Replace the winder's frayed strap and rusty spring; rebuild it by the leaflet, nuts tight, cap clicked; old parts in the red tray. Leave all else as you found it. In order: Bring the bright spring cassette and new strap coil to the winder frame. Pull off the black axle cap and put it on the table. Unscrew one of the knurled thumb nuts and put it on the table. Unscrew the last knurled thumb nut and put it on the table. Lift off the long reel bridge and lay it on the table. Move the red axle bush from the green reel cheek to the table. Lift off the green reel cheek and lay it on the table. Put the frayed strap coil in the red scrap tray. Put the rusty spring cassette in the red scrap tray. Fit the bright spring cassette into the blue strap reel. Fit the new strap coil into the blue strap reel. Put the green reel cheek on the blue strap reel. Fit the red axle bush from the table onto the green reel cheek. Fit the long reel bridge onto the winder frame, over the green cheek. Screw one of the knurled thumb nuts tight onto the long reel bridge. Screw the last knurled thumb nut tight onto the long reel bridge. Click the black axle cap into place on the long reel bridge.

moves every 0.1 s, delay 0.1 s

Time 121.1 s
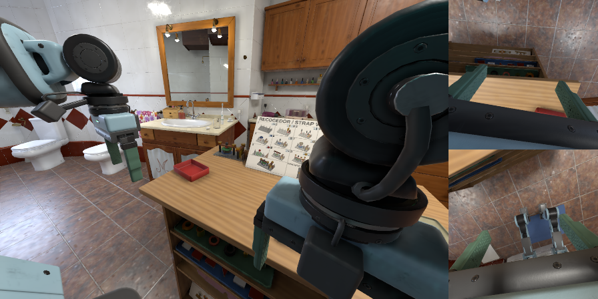C521 R524556273501600500576500436110e584513229 L441543325499600501423499564110e378505286 E540522

hold
R500497500e501503502 L500497500
R499491499e501506506 L500491499e498498504
R499484499e500505508 L499484499e497494506
R499478500e498500507 L499479500e498488505
R500476500e497495505 L500477500500500500500e499484503
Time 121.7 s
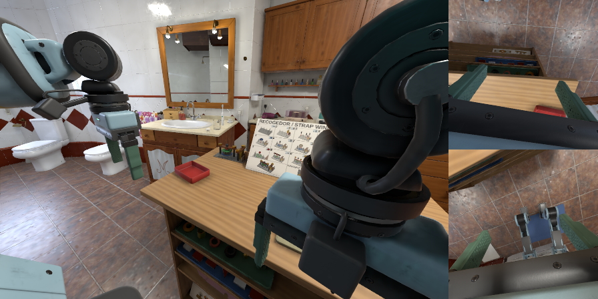C521 R524554274501600501576500436110e585519232 L442542326499600501423499564110e378507289 E540522

R501479500e498492503 L501479500e499484502
R500482500e498491502 L500481500e499484502
R500482500e498490502 L500482500e499484502
R500481500e497489502 L500481500e499483501
R500482500e497488501 L500481500e499483501
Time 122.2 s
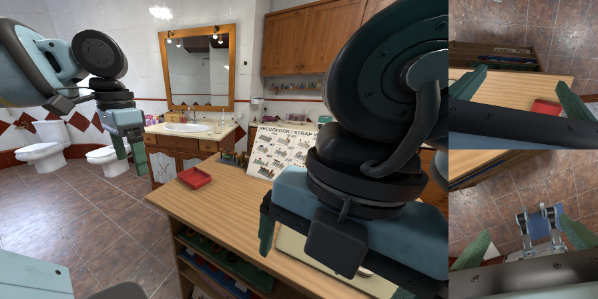C521 R526553276501600501576500435110e586525236 L444541328499600501423499564110e380509292 E540522

R500482500e497488501 L500481501e499483502
R500481500e497489502 L500481501e499483502
R500485501e498492502 L501485501e499485503
R501492501e499498502 L501493500e498490504
Re500502502 Le499497503
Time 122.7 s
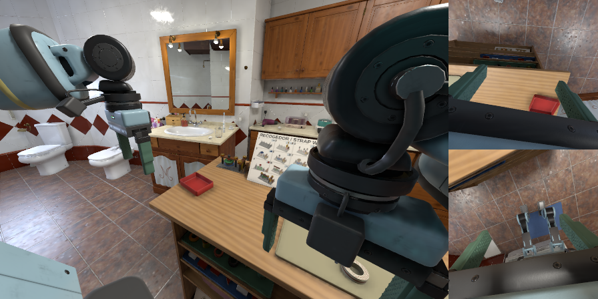C521 R529556279501600501576500435110e586531239 L446543331499600501423499564110e381511296 E540522

R500501500
hold
hold
L500499500
E492504
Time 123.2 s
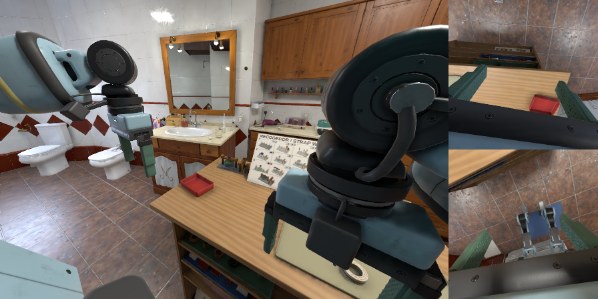C521 R529556279501600501576500435110e586532239 L446544331499600501423499564110e381511296 E540522

E468516
E436532
E409545
E399550
E410545
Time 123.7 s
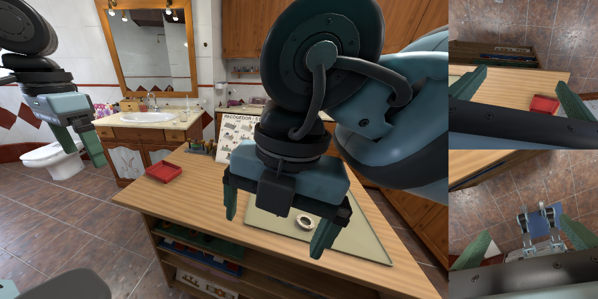C529 R513553286500600501591500459110e579528264 L419540312499600501409499540110e366508262 E524530

E440530
hold
hold
hold
hold
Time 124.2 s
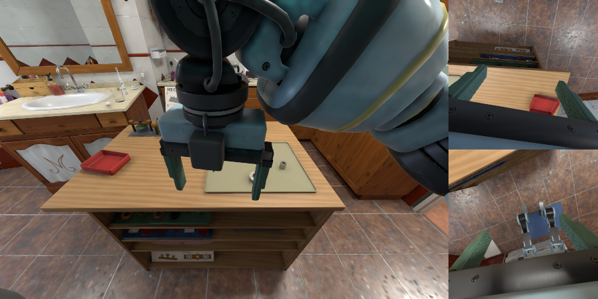C537 R497550288500600501599500485110e567525284 L399537289499600500401499515110e362505226 E509537

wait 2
R511504501500500500460e514499498
R523509503500500500460e528493494
R536514505500500500460e542490489
R545517506500500500460e551488483
R548518507499500500465e554489478
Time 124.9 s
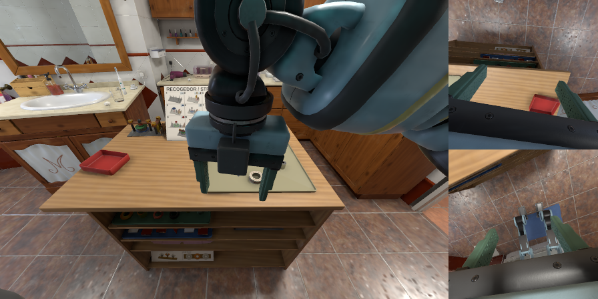C537 R506554289501600501599500485077e578523282 L399537289499600500401499515110e362505226 E509537

R549518507e549500479
R548518507500500500500e544513482
R548519507e542518481
R549519506500500500500e540518478
R549519506e537518476
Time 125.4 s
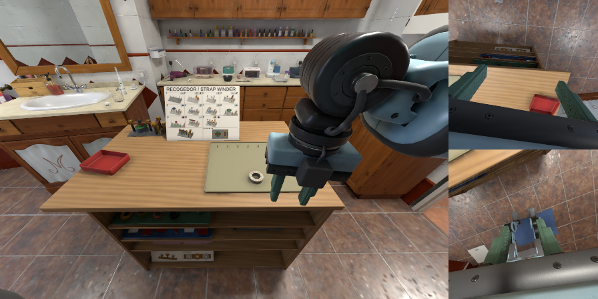C537 R536565293500600501599500485042e609527268 L399537289499600500401499515110e362505226 E509537

R548519507e534519475
R548519507e532518473
R549518507e530516471
R549519507e526514471
R548519507500500500500e523513470
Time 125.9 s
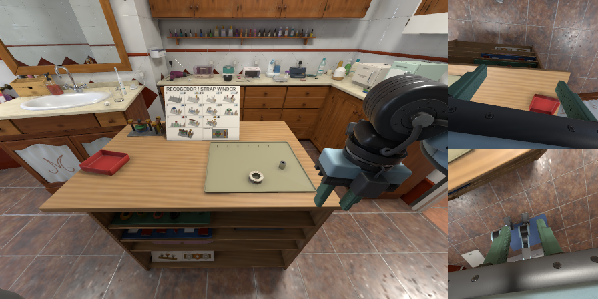C537 R560575296500600500599500485042e623535256 L399537289499600500401499515110e362505226 E509537

R546518506
R537514505
R526510503
R513505502
hold
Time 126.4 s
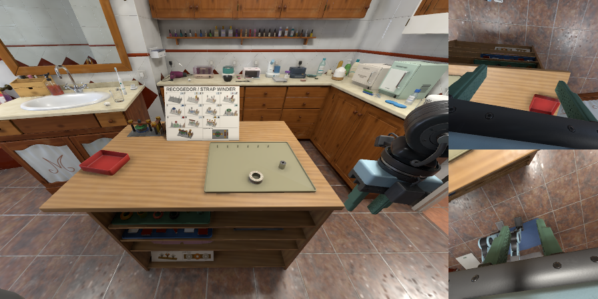C537 R582583299499600500599501485042e632541243 L399537289499600500401499515110e362505226 E509537

R500500500
hold
B501500499
B507503495
B519508487
B533514477
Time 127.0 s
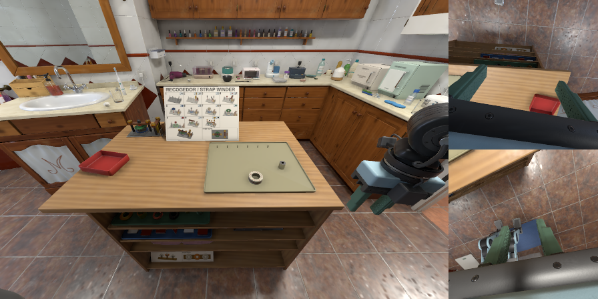C537 R583584299500600500599500485042e633541243 L399537289499600501401499515110e362505227 E509537

B545518470
B552520466
B553521464
B551520465
B545518469
